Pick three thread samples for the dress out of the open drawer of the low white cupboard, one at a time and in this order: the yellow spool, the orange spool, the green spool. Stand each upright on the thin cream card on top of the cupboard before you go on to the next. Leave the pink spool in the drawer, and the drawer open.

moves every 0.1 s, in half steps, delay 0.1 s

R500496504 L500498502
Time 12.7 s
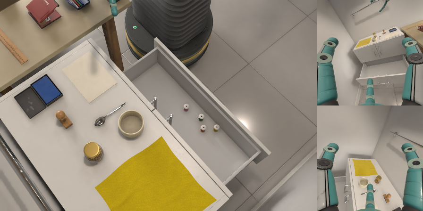C568 R476671401530507405406519472142t500418647i571541647m429541647e415627496 L603708495436507424424488563142t500582647i571459647m429459647e628750591

R500498502
R506502500502498498500
R515512493505496492500
R529522486511492485500
R542534477518488478500e500528448
R556546471524484472500e503538436
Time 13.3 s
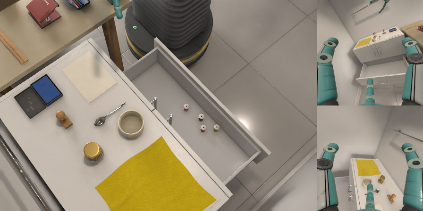C568 R478673400532508406407523470142t500418647i571541647m429541647e415629493 L603708495436507424424488563142t500582647i571459647m429459647e628750591

R568558468529482466500e502550424
R578568468535480459500e501566416
R584574469541480455500e503580409
R588582471546480450500e503594409
R590588475550482446500e505608409
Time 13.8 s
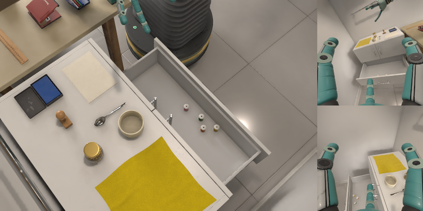C568 R493686393547518414421552468142t500418647i571541647m429541647e415640478 L603709495436507424424488563142t500582647i571459647m429459647e628750591

R588594477556484441500e507620415
R585596481559486437500e510634423
R577598484563488437500e511642435
R567598489565492435500e510652449
R556598492565496437500e511658465
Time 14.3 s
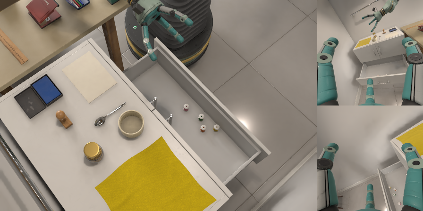C568 R513709387568526431459591493142t500418647i571541647m429541647e416664461 L603709495436507424424488563142t500582647i571459647m429459647e628750591

R542596495565498437500e511656481
R530596498565502439500e512654495
R514592499564504443500
R502590502560506445500 L500498504
R492584503554508450500
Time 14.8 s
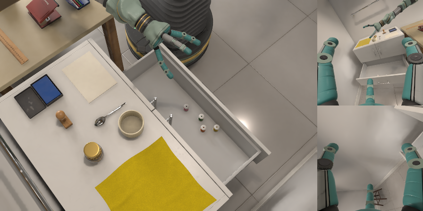C568 R521729385578522442502592538142t500418647i571541647m429541647e418696457 L603709495436507424424488563142t500582647i571459647m429459647e628750591

R486580505550508454500
R482572505545510460500
R481562508537508467500
R481552508530508474500
R483540507522506480500
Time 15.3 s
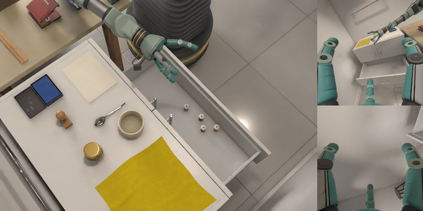C568 R519744386581517444529572564142t500418647i571541647m429541647e419719464 L603708495436507424424488563142t500582647i571459647m429459647e628750591

R488526505517506487500
R492512505
R496502504504502496500
hold
hold
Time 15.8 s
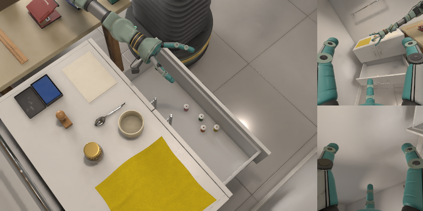C568 R516750386581515443538560570142t500418647i571541647m429541647e419725468 L603708495436507424424488563142t500582647i571459647m429459647e628750591

R500496502
hold
R504500502500500502500t500505500i496498500m504498500
R512508501500500506500t500512500i490494500m510494500
R524516500501502510500t500511500i490494500m510494500
R534522499501504516500t500509499i491495499m509495499
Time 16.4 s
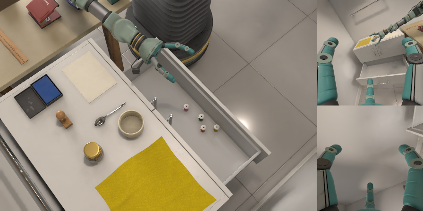C568 R517751386580517443537561570130t500427647i563537647m437537647e420725467 L603708495436507424424488563142t500582647i571459647m429459647e628750591

R538526499502508522500t500506500i491495500m509495500
R538526497502508524500t500505500i490494500m510494500
R538526497502508526500t500506500i490494500m510494500
R538526497504508526500t500507500i490494500m510494500
R540528497506508528500t500508500i490494500m510494500e542464444
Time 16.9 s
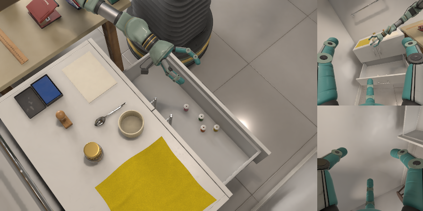C568 R525757385575528440532564569104t500437647i550529647m450529647e425722460 L603708495436507424424488563142t500582647i571459647m429459647e628750591

R540530497506506530500t500508500i490494500m510494500e548470446
R542530499506506528500t500508500i490494500m510494500e552480452
R538530499506504524500t500508500i489494500m511494500e549496464
R534526499503502518500t500508500i495498500m505498500e544506474
R522516500503502510500t500511500i495497500m505497500
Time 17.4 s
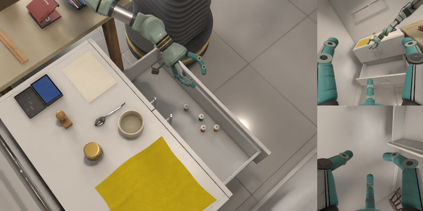C568 R534765384564545438522567571069t500450647i534519647m466519647e434717450 L603708495436507424424488563142t500582647i571459647m429459647e628750591

Rt500512500
Rt500503499i494496498m506496498
Rt500513496i481489493m519489493
Rt500504499i496498499m503498499
Rt500512498i491495497m509495497
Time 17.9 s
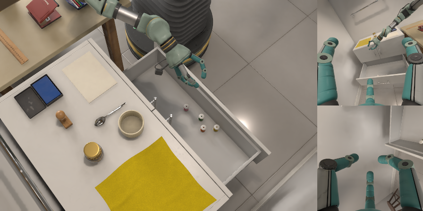C568 R535767383563547438521567572039t500466645i521512643m479512643e437718448 L603708495436507424424488563142t500582647i571459647m429459647e628750591

Rt500498502i510506503m490506503
R500496504
R498494504
hold
R498494504
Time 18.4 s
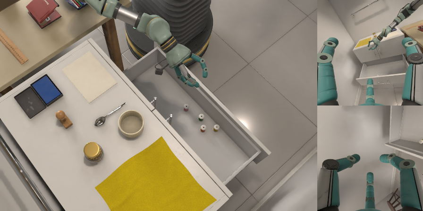C568 R536767384563547438521567572051t500466646i529517646m471517646e437718448 L603708495436507424424488563142t500582647i571459647m429459647e628750591

hold
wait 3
Re502518506
Re501534516
Re504550524
R500496502e504556528
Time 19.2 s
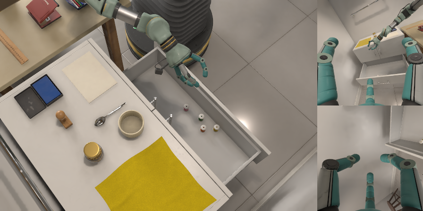C568 R536766384563547438521567572053t500466646i530517646m470517646e437720449 L603709495436507424424488563142t500582647i571459647m429459647e628750591

Re508560529
Re513564533
Re517564535
Re521568538
Re527572542
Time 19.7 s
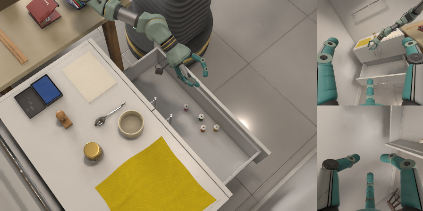C568 R536766384563547438521566572053t500466646i530517646m470517646e438731456 L603708495436507424424488563142t500582647i571459647m429459647e628750591

Re536576543
Re544578547
Re554578548
Re562578551
Re574576552
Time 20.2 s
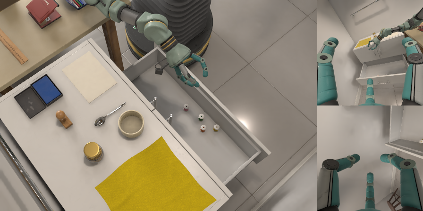C568 R536766384563547438521566572053t500466646i530517646m470517646e445747465 L603708495436507424424488563142t500582647i571459647m429459647e628750591

Re584572551
Re596566550
Re606560548
Re614552545
Re622542540
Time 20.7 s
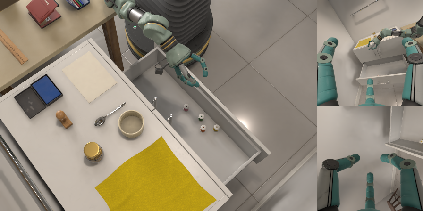C568 R536766384563547438521567572053t500466646i530517646m470517646e462761476 L603708495436507424424488563142t500582647i571459647m429459647e628750591

Re607528532
hold
hold
hold
hold
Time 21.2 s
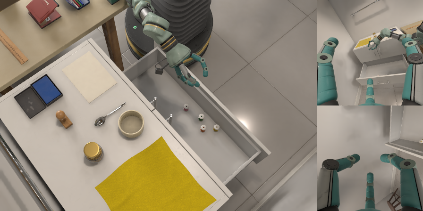C568 R536766384563547438521567572053t500466646i530517646m470517646e479767482 L603708495436507424424488563142t500582647i571459647m429459647e628750591

R508506499504502498500
R522516496510504495500
R536530493519508490500e546496494
R546538492527510488500e557494489
R550542492533512485500e563490487
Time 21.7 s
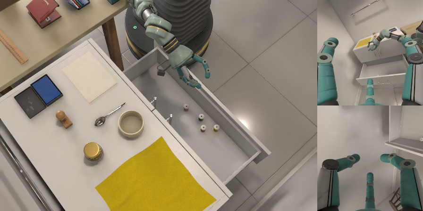C568 R538768383563548439523564573053t500466646i530517646m470517646e482767481 L603708495436507424424488563142t500582647i571459647m429459647e628750591

R551542490537514487500e563486481
R551542490539516487500e562480477
R549540490541516489500e562476475
R548540492541516489500
R546538492541518491500
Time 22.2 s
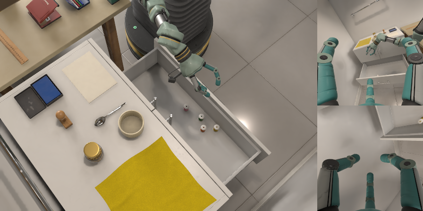C568 R549779381562557447537539585053t500466646i530517646m470517646e495764478 L603708495436507424424488563142t500582647i571459647m429459647e628750591

R546538492542518493500
R546536492540520495500
R545534490540520497500
R546534492540522497500
R543532491540522499500
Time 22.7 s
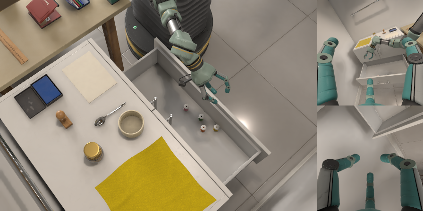C568 R558787379560567456548513587053t500466646i530517646m470517646e506758472 L603708495436507424424488563142t500582647i571459647m429459647e628750591

R542532493538522499500
R538528493534522501500
R534526495530520502500
R528520496524516502500
R520514498518512503500
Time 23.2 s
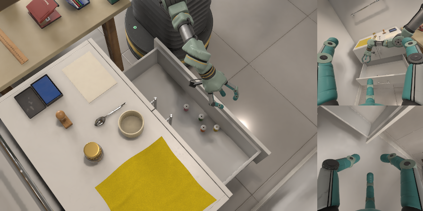C568 R568795377554578468563488577053t500466646i530517646m470517646e514748464 L603708495436507424424488563142t500582647i571459647m429459647e628750591

hold
R502500502504504502500
hold
R498496502
hold
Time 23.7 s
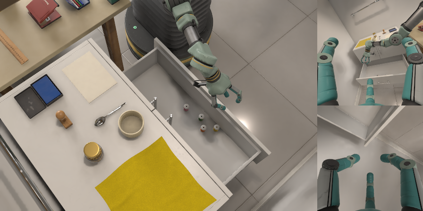C568 R570797377551581472567483572053t500466646i530517646m470517646e517744460 L603708495436507424424488563142t500582647i571459647m429459647e628750591

hold
hold
hold
R498498500
hold
hold
R496496502
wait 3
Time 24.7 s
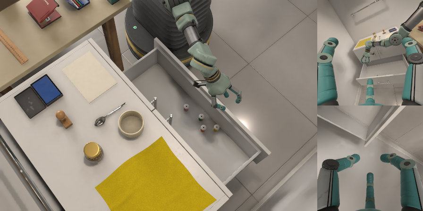C568 R570797377551581471567483572053t500466646i530517646m470517646e516744460 L603708495436507424424488563142t500582647i571459647m429459647e628750591

Re512492497
Re526486500
Re536482503
R500496502e541478505
Re540476503
Re538472501
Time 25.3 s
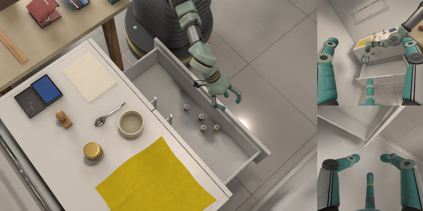C568 R570797377552581471567483572053t500466646i530517646m470517646e521742461 L603708495436507424424488563142t500582647i571459647m429459647e628750591

Re536470499
Re534470497
Re532468495
Re528468494
Re525466492
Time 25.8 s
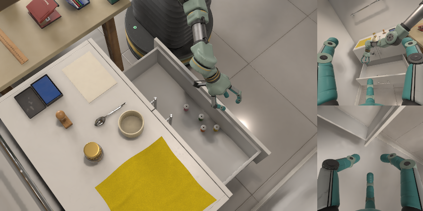C568 R570797377552581471567483572053t500466646i530517646m470517646e529737462 L603708495436507424424488563142t500582647i571459647m429459647e628751591

Re523464490
Re521464488
Re517464487
Re513466487
R498498504
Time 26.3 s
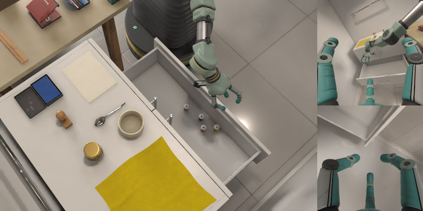C568 R570797377552581471567483572053t500466646i530517646m470517646e535730461 L603708495436507424424488563142t500582647i571459647m429459647e628750591

hold
hold
hold
hold
L496500502
R498504502e495504492 L496504502e500508496
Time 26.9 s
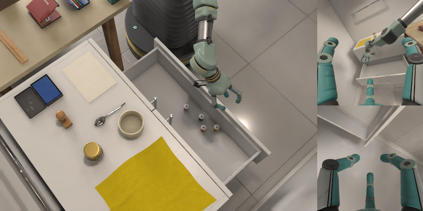C568 R570797377552581471567483572053t500466646i530517646m470517646e536727461 L603708495436507424424488563142t500582647i571459647m429459647e628750591

R498512502e495514492 L498514502e502516496
R498524502e496526494 L498524500e502528496
R498532500e496536494 L498534500e502536496
R498540500e496546494 L498542500e502544496
R498548502e494552494 L498550502e500552498
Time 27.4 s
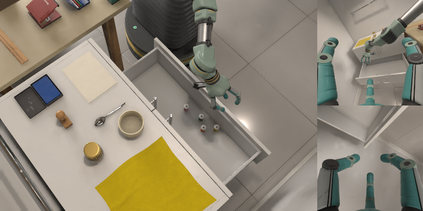C568 R570802377552581472567483572053t500466646i530517646m470517646e536730460 L603713495436507424424488563142t500582647i571459647m429459647e628754591

R498558502e489558493 L498558502e498556500
R498560502e487560493 L498560502e496556500
R496556502e489558493 L498556500e498554498
R496550502e494554494 L498550500e500552498
R498548502e496552494 L498548500e502550496
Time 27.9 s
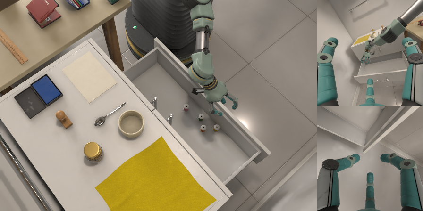C568 R570815377551581471567483572053t500466646i530517646m470517646e535742460 L603726495436507424424488563142t500582647i571459647m429459647e627766592

R498548502e496552494 L498548502e502552498
R500550502e494554494 L498550502e502552498
R498548502e496554496 L498548502e502552498
R498550502e494554496 L496550500e500552498
R498548502e494554496 L496550500e500552496
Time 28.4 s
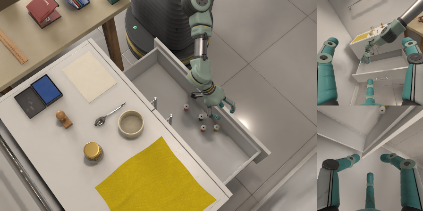C568 R570826377551581471567483572053t500466646i530517646m470517646e535753460 L603737495436507424424488563142t500582647i571459647m429459647e627776592

R498548502e494552494 L498550500e500552496
R498548502e496552494 L498548500e502550496
R498548502e496552496 L498548500e502550498
R498546502e496552496 L498548502e502550498
R498546502e496552496 L498548502e502550498
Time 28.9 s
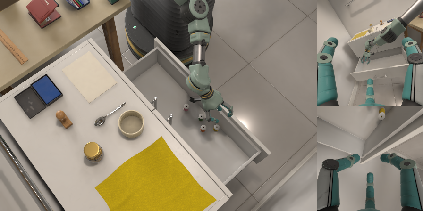C568 R570836377552581471567483572053t500466646i530517646m470517646e535763460 L603746495436507424424488563142t500582647i571459647m429459647e627787592

R498546502e496552496 L498548502e502552498
R498548502e496552496 L498548500e502552496
R500550502e494554494 L498550500e500554496
R500550502e494554494 L498550500e500552496
R498548502e494552494 L498550502e500552498
